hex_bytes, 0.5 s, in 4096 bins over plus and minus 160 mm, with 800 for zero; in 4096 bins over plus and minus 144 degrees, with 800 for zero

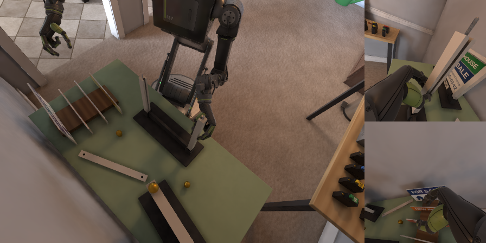R -455 637 627, 56 57 -60, -79 14 -60, 46, tips 15 16 124, 23 77 126, 6 78 126, -10 40 66, -21 39 60. L 132 729 290, -51 55 -66, -79 0 61, 17, tips 15 -29 124, 24 -61 126, 6 -63 125, -10 -43 56, -22 -42 51. Base. Camera 961, 9 90 43, 100 -10 0

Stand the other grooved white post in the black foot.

80080080080080080084F80080080080080080080080080080080080080080080077B806852800800800F7E800800800800800800800800800800800800800800800800800800
